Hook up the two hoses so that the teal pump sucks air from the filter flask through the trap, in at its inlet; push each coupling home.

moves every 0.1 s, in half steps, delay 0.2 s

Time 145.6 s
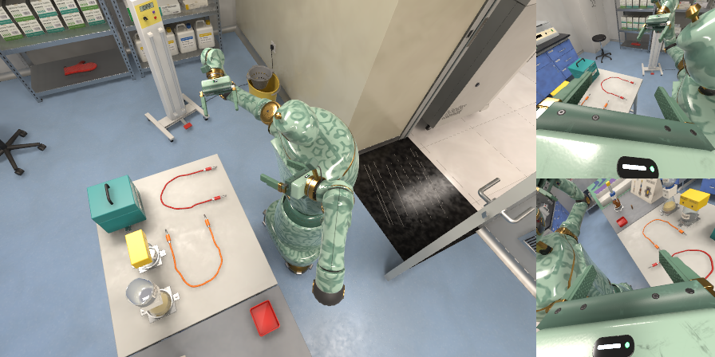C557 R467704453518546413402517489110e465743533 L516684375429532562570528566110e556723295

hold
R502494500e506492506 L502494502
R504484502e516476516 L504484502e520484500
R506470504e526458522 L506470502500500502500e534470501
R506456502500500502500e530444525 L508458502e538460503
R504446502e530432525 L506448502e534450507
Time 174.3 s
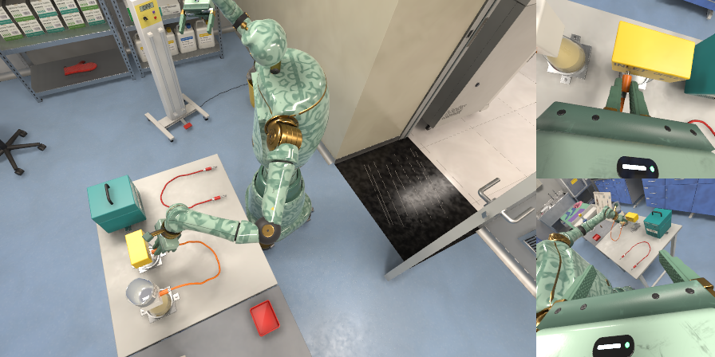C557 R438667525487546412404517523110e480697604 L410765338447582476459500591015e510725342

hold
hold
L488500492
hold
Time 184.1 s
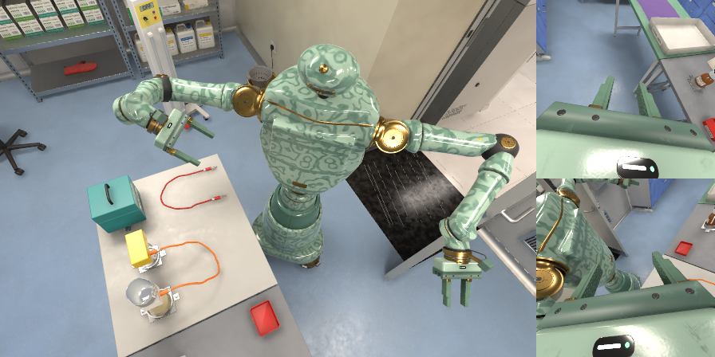C557 R465673381585549482472514405081e418677457 L644720284500557418400500500041e685667385

R485590534496462508500
R483596534496462508492
R483602536496462508500
R483606534496464506491
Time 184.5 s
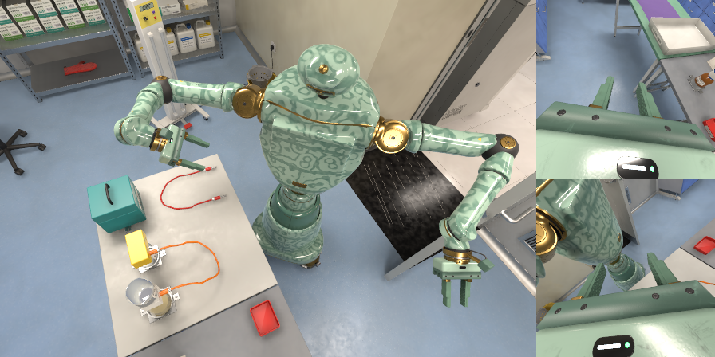C557 R461694389584553508502511401065e418680456 L644720284500557418400500500041e685667385

R481608532494470506500
R483610530494474508491
R483610528494478508500
R486608526494482508493
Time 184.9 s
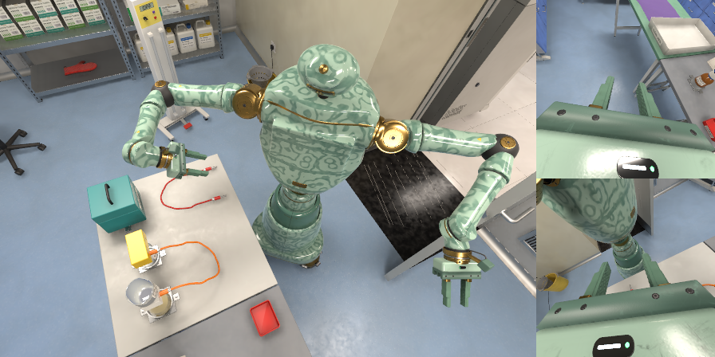C557 R458717396579557524524507403047e418684455 L644720284500557418400500500041e685667385

R486608524494488506500
R488610524494492506500
R488610522492494506500
R488610520492498508500
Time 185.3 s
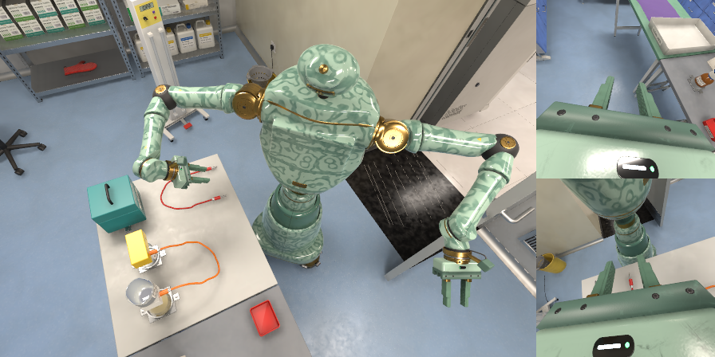C557 R455738401574560529533505406040e419689456 L644720284500557418400500500041e685667385

R490610518494502508500
R494608518494502506500
R498604516494504506500
R498596512496504506500
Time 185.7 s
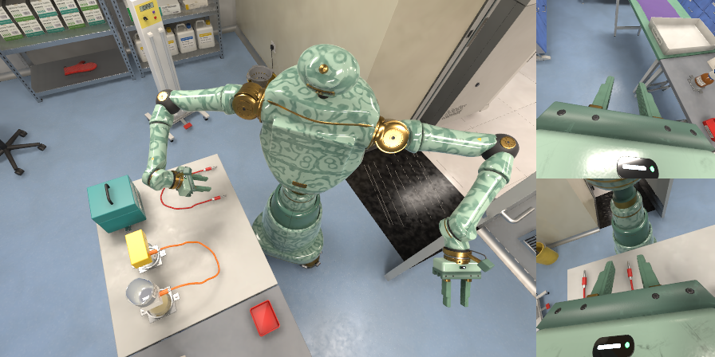C557 R453761405572564527534502406040e420697456 L644720284500557418400500500041e685667385

R502576508
R504552506
R502526504498500502500
hold
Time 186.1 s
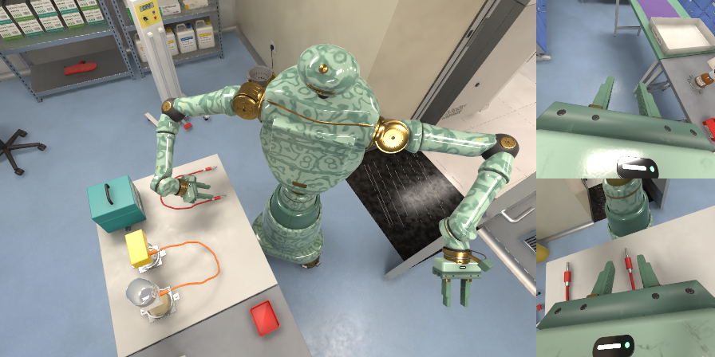C557 R453780408571566525533500405040e423705455 L644720284500557418400500500041e685667385

R500500500
hold
hold
hold
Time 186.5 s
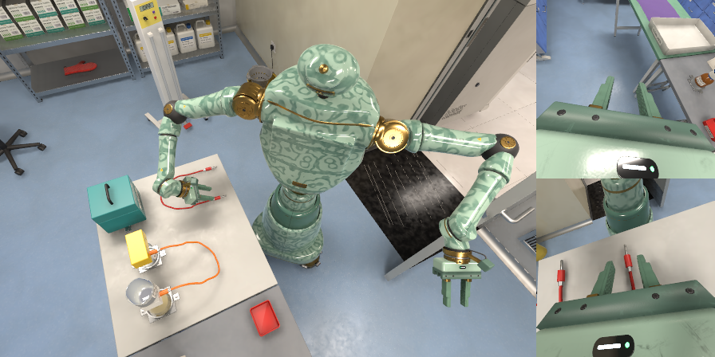C557 R454781408570567524533500405040e423706455 L644720284500557418400500500041e685667385

R510516504500500500497
R520534506500498500500
R522542506500498500495
R516540504500498500491
R510532504
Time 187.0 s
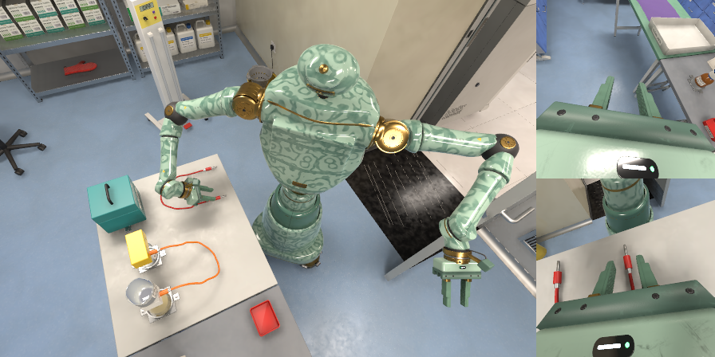C557 R456786408570567525533500406032e425710455 L644720284500557418400500500041e685667385

R504524502
R502512502
hold
hold
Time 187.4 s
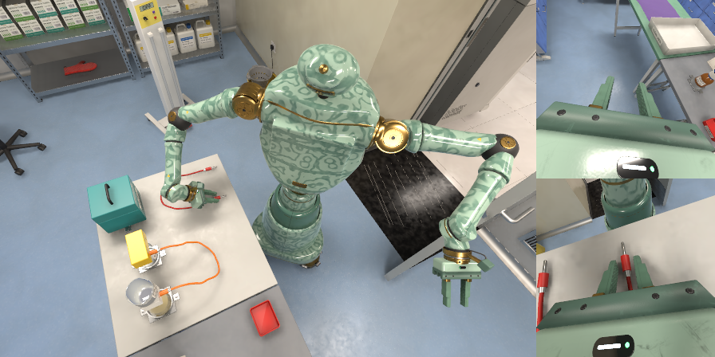C557 R458792409570566525534500406028e426713454 L644720284500557418400500500041e685667385

R500500500500500502495
hold
hold
hold
